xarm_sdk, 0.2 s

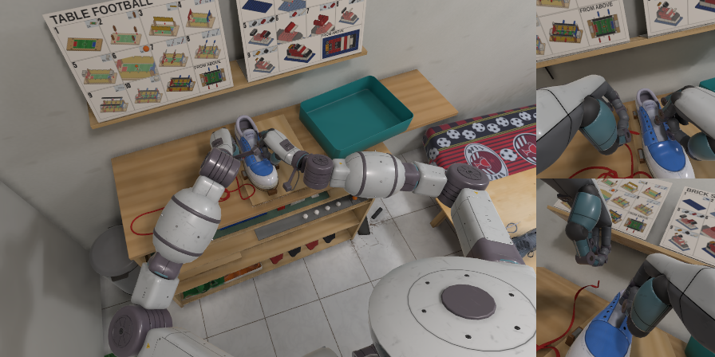R 857 34 908, 59 34 -73, 73 15 66, 0, tips 30 54 100, 26 60 154, 8 54 93. L 840 121 949, 22 -36 -91, -97 -13 -19, 0, tips 23 -51 133, 29 -64 135, 9 -56 78. Base. Camera 176 271 1826, 51 -20 -84, -37 -93 0
right.set_servo_cartesian([856.7, 34.3, 907.6, 137.7, -9.1, 109.7])
right.set_gripper_position(0)
right.move_thumb(29.6, 54.2, 99.9)
right.move_index(26.0, 60.3, 153.9)
right.move_middle(8.3, 54.0, 93.3)
left.set_servo_cartesian([839.9, 121.5, 949.1, -168.3, -22.1, -86.6])
left.set_gripper_position(0)
left.move_thumb(23.0, -50.9, 133.3)
left.move_index(28.9, -63.6, 135.1)
left.move_middle(9.0, -55.5, 78.4)
base.move(0.0, 0.0, 0.0)

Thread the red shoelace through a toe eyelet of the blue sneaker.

right.set_servo_cartesian([855.9, 33.9, 908.7, 137.6, -9.3, 109.6])
right.move_thumb(29.9, 54.6, 99.3)
right.move_index(25.3, 59.4, 153.7)
right.move_middle(8.3, 54.0, 93.2)
left.set_servo_cartesian([847.1, 119.4, 925.6, -167.0, -11.9, -85.1])
left.set_gripper_position(3)
left.move_thumb(26.4, -66.2, 124.3)
left.move_index(30.8, -48.8, 125.1)
left.move_middle(9.0, -56.0, 79.1)
base.move(-0.2, -0.1, 0.0)
